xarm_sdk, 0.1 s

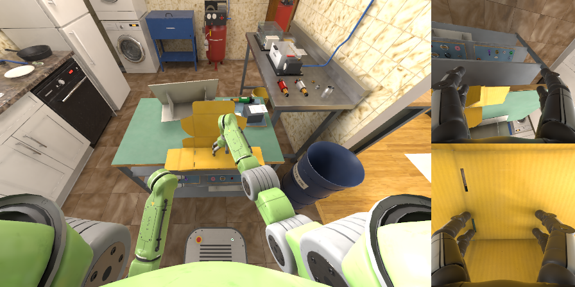R 566 -54 826, 1 0 -100, -4 100 0, 112, tips 19 -64 147, 18 64 147, -18 64 146, -18 -64 147. L 359 237 863, 34 24 -91, -19 97 18, 126, tips 19 74 147, 18 -74 146, -18 -74 147, -18 74 146. Base. Head 0 54. Camera 100 1 1559, 58 0 -81, 0 -100 0
right.set_servo_cartesian([565.6, -53.9, 826.4, 179.8, 0.6, -177.5])
right.set_gripper_position(752)
right.move_thumb(18.7, -63.8, 146.7)
right.move_index(18.4, 63.7, 146.8)
right.move_middle(-18.4, 63.6, 146.3)
right.move_ring(-18.4, -63.6, 146.6)
left.set_servo_cartesian([358.9, 236.5, 863.2, 168.7, 22.1, -173.2])
left.set_gripper_position(850)
left.move_thumb(18.8, 73.5, 146.6)
left.move_index(18.4, -74.0, 146.0)
left.move_middle(-18.4, -73.9, 146.6)
left.move_ring(-18.4, 73.9, 146.2)
base.move(0.0, 0.0, 0.0)
head.move(0.1, 54.4)

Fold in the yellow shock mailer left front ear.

right.set_servo_cartesian([560.9, -56.4, 809.8, 179.7, 0.0, -178.0])
right.set_gripper_position(653)
right.move_thumb(17.8, -62.8, 146.8)
right.move_index(18.4, 59.7, 148.5)
right.move_middle(-18.4, 64.5, 147.0)
right.move_ring(-18.4, -58.5, 148.6)
left.set_servo_cartesian([366.4, 244.0, 861.0, 166.9, 19.7, -177.4])
left.move_thumb(18.8, 74.2, 145.8)
left.move_index(18.4, -73.9, 146.1)
left.move_middle(-18.4, -74.3, 146.9)
left.move_ring(-18.4, 73.8, 146.3)
